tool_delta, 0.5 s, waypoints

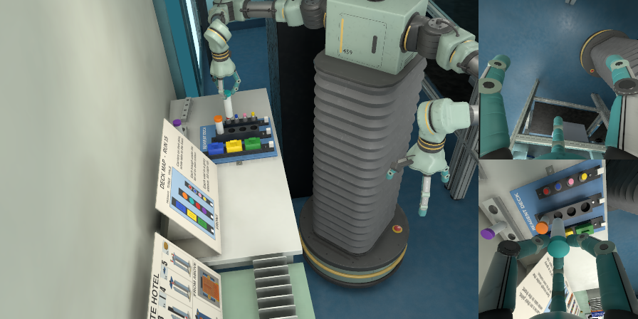R -146 892 1355, 0 100 1, 73 1 -69, 29, tips 0 -22 146, 20 11 146, -19 11 146. L 389 864 776, 0 100 0, -76 0 65, 142, tips 0 82 147, 71 -41 147, -71 -41 147. Base. Camera 1136, -7 67 74, 99 11 0

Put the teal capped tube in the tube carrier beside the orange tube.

R500500564500500500485t500507497i492495497m509494496 L500500500 B500501500
